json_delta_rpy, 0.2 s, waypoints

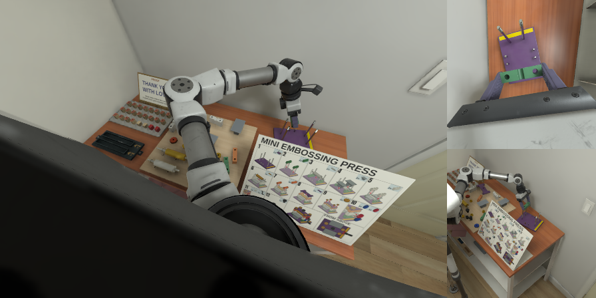R 801 -80 164, 10 -41 -91, -97 -24 0, 75. Base. Head 22 56. Camera 236 26 640, 52 21 -83, 37 -93 0

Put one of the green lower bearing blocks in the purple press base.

{"arm": {"position": {"x": 1.2, "y": 10.3, "z": -4.0}, "rotation": {"roll": -0.5, "pitch": -0.2, "yaw": 0.5}, "grip": 0.56}, "base": {"forward": 0.1, "left": -0.1, "turn_left": 0.0}}
